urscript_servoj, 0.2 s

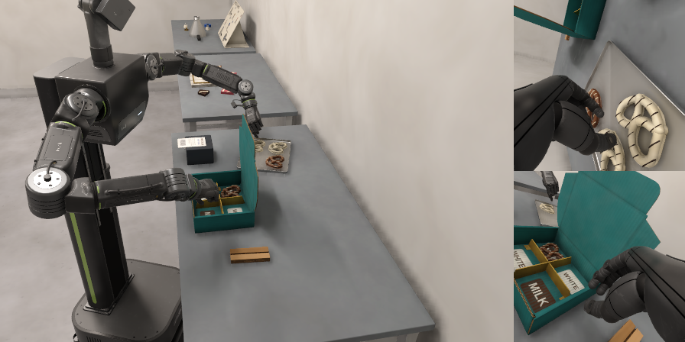R joints 54 74 -67 114 110 -41 -26, 443 -197 168, -9 32 -94, 60 77 21, 14, tips 13 26 105, 20 52 105, 6 52 105, -8 34 56, -18 33 50. L joints 9 77 -26 85 123 -51 -112, 460 444 71, 42 6 -91, -15 99 0, 14, tips 12 -21 105, 12 -58 105, 6 -37 62, -8 -34 55, -17 -32 50. Torso joints 798. Base. Camera 805 -1187 945, -17 82 -54, 97 22 3
servoj([0.9379, 1.2842, -1.1616, 1.9973, 1.9247, -0.7196, -0.4553]) # right
rq_move(212) # right
set_thumb([0.013, 0.026, 0.105]) # right
set_index([0.020, 0.052, 0.105]) # right
set_middle([0.006, 0.052, 0.105]) # right
set_ring([-0.008, 0.034, 0.056]) # right
set_little([-0.018, 0.033, 0.050]) # right
servoj([0.1489, 1.3522, -0.4621, 1.4860, 2.1501, -0.8846, -1.9547]) # left
rq_move(209) # left
set_thumb([0.012, -0.021, 0.105]) # left
set_index([0.012, -0.058, 0.105]) # left
set_middle([0.006, -0.037, 0.062]) # left
set_ring([-0.008, -0.034, 0.055]) # left
set_little([-0.017, -0.032, 0.050]) # left
set_torso([0.798])
set_base([0.000, 0.000, 0.0000])

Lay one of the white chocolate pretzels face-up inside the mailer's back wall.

rq_move(213) # right
set_ring([-0.009, 0.034, 0.055]) # right
set_little([-0.017, 0.033, 0.050]) # right
servoj([0.1530, 1.2938, -0.4763, 1.4373, 2.1224, -0.8827, -1.9891]) # left
rq_move(211) # left
set_little([-0.018, -0.033, 0.050]) # left
set_base([0.000, 0.000, 0.0001])
